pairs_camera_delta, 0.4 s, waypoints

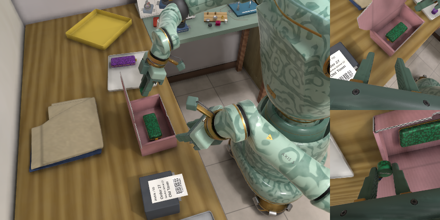R -73 -72 1000, -36 68 63, 29 73 -62, 26. L 57 58 771, -48 17 86, 63 -62 47, 40. Base. Camera 824, -6 -64 -77

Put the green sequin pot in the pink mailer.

R: position x=+1 y=+77 z=-60 rotation rx=-0.3 ry=-0.2 rz=+0.0 grip=-4 | L: rotation rx=+0.1 ry=+0.0 rz=+0.0 | base forward=+0 left=+0 turn_left=+0.0
